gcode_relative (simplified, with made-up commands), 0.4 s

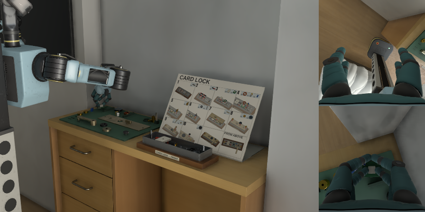R 559 -15 50, 21 46 -86, 91 -41 0, 0, tips 19 -8 128, 19 5 127, -19 14 131, -19 -15 130. L 299 302 256, 0 0 -100, 39 -92 0, 112, tips 19 66 131, 19 -66 131, -19 -66 131, -19 66 131. Base. Camera -998 -1408 613, 81 52 -27, 54 -84 0

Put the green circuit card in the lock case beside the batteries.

T1 G91 G1 X0.0 Y-0.1 Z6.2
T1 M100 (thumb) 0.0 1.6 -0.6
T1 M100 (index) 0.0 -2.4 -1.0
T1 M100 (middle) 0.0 -2.4 -1.3
T1 M100 (ring) 0.0 2.1 -0.8
